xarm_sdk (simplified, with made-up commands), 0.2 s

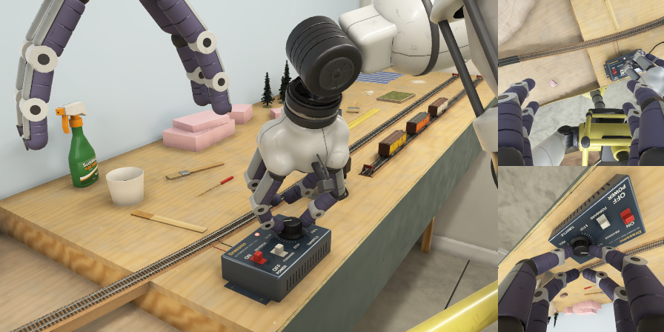R 583 -54 95, 40 -11 -91, 27 96 0, 30, tips 29 -27 235, 29 28 234, -29 16 231, -29 -16 231. L 516 244 354, 0 0 -100, 0 -100 0, 202, tips 29 117 235, 29 -117 235, -29 -117 235, -29 117 235. Camera -52 406 502, 80 -47 -38, -52 -85 -3
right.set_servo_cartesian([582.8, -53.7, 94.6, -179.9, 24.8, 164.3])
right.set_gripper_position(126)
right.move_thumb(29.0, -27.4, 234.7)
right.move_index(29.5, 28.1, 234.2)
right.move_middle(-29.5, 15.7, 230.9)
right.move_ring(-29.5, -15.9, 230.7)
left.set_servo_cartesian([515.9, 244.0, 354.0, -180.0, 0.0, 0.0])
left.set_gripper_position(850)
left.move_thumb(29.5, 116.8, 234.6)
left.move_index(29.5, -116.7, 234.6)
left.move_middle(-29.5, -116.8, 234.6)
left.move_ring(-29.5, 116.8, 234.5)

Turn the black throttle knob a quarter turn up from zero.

right.set_servo_cartesian([583.9, -53.0, 93.5, -180.0, 24.9, 164.4])
right.set_gripper_position(61)
right.move_thumb(29.1, -18.1, 231.6)
right.move_index(28.5, 18.1, 231.2)
right.move_middle(-29.5, 16.2, 231.0)
right.move_ring(-29.5, -17.1, 231.3)
left.set_servo_cartesian([516.1, 244.6, 353.9, -180.0, 0.0, 0.0])
